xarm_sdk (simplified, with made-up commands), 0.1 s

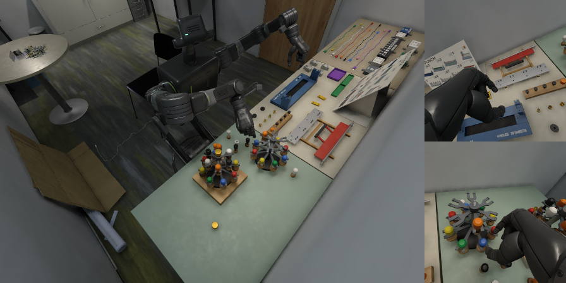R 465 -12 167, 25 27 -93, 73 -68 0, 20, tips 15 23 124, 15 71 126, 7 43 74, -10 40 66, -21 39 59. L 398 403 279, 3 -20 -98, -99 -15 0, 19, tips 15 -23 125, 15 -71 126, 6 -43 74, -10 -41 66, -21 -39 60. Base. Camera 788 -553 913, -46 40 -80, 71 70 -6
right.set_servo_cartesian([464.9, -11.6, 166.5, -179.7, -21.6, 47.1])
right.set_gripper_position(174)
right.move_thumb(14.8, 22.6, 124.3)
right.move_index(14.9, 70.9, 125.6)
right.move_middle(6.6, 43.4, 73.6)
right.move_ring(-9.8, 40.3, 66.0)
right.move_little(-21.5, 38.9, 59.4)
left.set_servo_cartesian([398.1, 402.5, 279.2, -179.8, -11.7, -81.4])
left.set_gripper_position(173)
left.move_thumb(15.2, -22.8, 124.5)
left.move_index(15.3, -71.2, 125.9)
left.move_middle(6.0, -43.4, 74.0)
left.move_ring(-10.0, -40.6, 65.6)
left.move_little(-21.1, -38.7, 59.9)
base.move(0.0, 0.0, 0.0)

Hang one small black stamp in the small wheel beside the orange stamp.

right.set_servo_cartesian([440.3, -1.6, 124.4, -180.0, -13.9, 41.5])
right.move_thumb(14.9, 21.8, 124.3)
right.move_index(14.6, 70.8, 125.5)
right.move_middle(6.6, 43.6, 73.6)
right.move_ring(-9.8, 40.3, 65.8)
right.move_little(-20.5, 38.9, 58.8)
left.set_servo_cartesian([398.4, 403.6, 278.5, -179.8, -11.7, -81.3])
left.set_gripper_position(174)
left.move_thumb(15.5, -22.6, 124.5)
left.move_index(15.1, -70.8, 125.8)
left.move_middle(5.8, -43.8, 73.7)
left.move_ring(-10.1, -40.7, 65.2)
left.move_little(-20.8, -38.6, 59.9)
base.move(-0.1, -0.1, 0.0)
